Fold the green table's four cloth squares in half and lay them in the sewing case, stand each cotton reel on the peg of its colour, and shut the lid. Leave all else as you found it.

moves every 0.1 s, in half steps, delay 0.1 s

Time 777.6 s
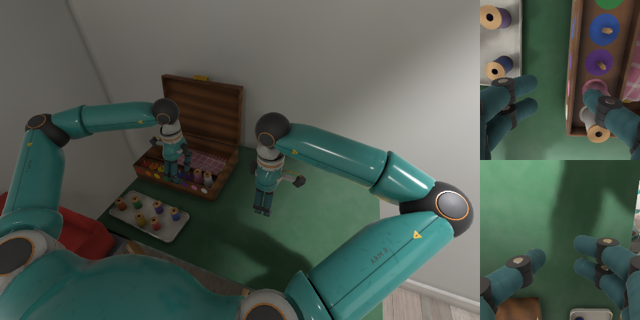C543 R518631348500600500462500407024t500479646i512520646m488520647e580585309 L450644388500600500537500593040t500529646i512472647m488472646e377590376

L447516466
L448516469e446498474
L448518469
L449518467
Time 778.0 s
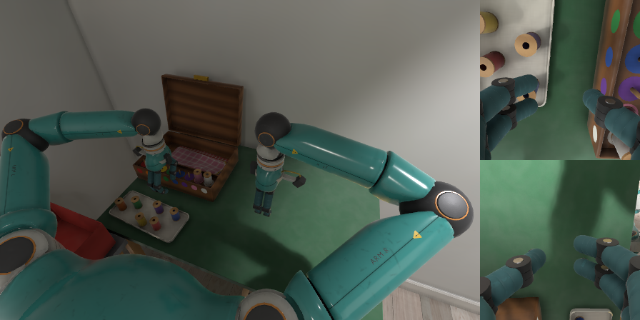C543 R518631348500600500462500407024t500479646i512520646m488520647e580585309 L439647381500600500537500593040t500529646i512472647m488472646e365590371

L459514473
L471508482
L484506492
hold
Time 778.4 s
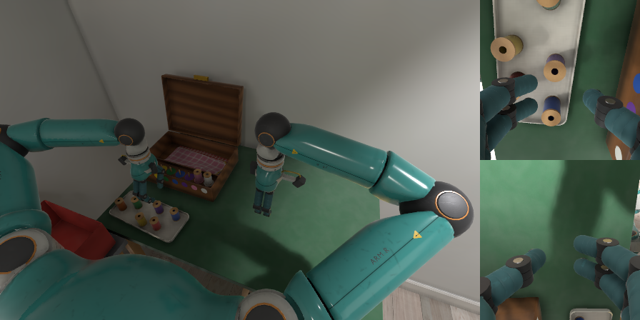C543 R518631348500600500462500407024t500479646i512520646m488520647e580585309 L429650375500600500537500593040t500529646i512472647m488472646e355591365

L500500500
hold
hold
L500506500
L500514500502502501500
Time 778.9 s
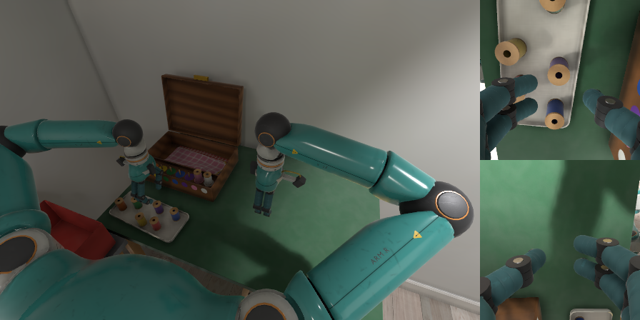C543 R518631348500600500462500407024t500479646i512520646m488520647e580584309 L429651375500600499537500593040t500529646i512472647m488472646e355591365

L500522500
L500526500
L500530500
L499530502
